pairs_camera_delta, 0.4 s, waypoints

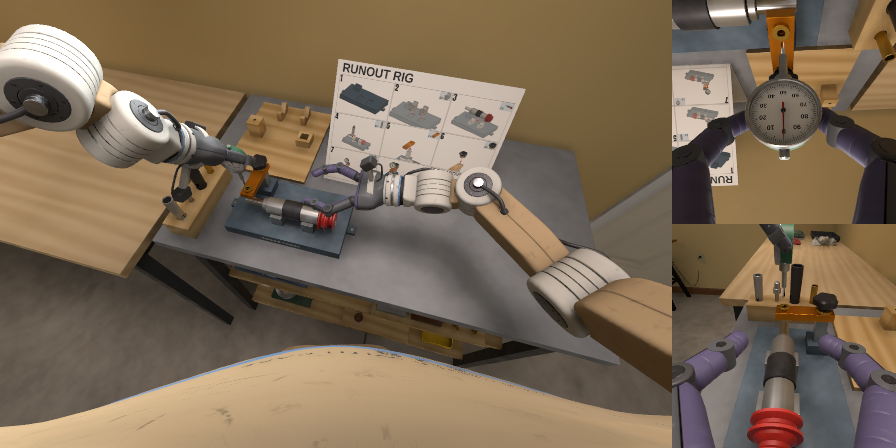R -45 -77 586, -95 -8 29, 22 -84 50, 57, tips 0 -37 146, 0 36 147. L -205 -132 557, 16 -11 98, -96 -24 13, 46, tips 0 32 145, 0 -31 146. Base. Head -1 59. Camera 1461, 0 -51 -86

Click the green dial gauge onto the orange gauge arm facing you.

R: position x=+0 y=+0 z=+0 rotation rx=+0.0 ry=+0.1 rz=-0.1 grip=+1 thumb thumb_x=+0 thumb_y=+0 thumb_z=+0 index index_x=+0 index_y=+0 index_z=+0 | L: position x=+1 y=+5 z=+8 grip=-14 thumb thumb_x=+0 thumb_y=-30 thumb_z=-11 index index_x=+0 index_y=+43 index_z=-19 | head pan=+0.1 tilt=+0.0
